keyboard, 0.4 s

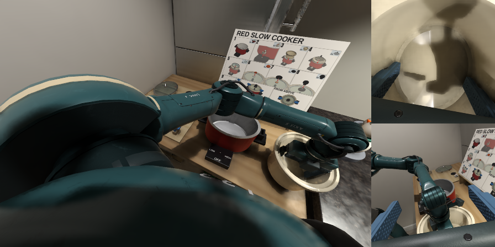R 485 163 108, -75 18 64, 65 0 76, 110. L 392 456 187, 3 100 6, 86 0 -50, 103. Base. Head 50 49. Camera 503, 0 75 66, 100 0 0

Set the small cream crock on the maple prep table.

L> f24 z7
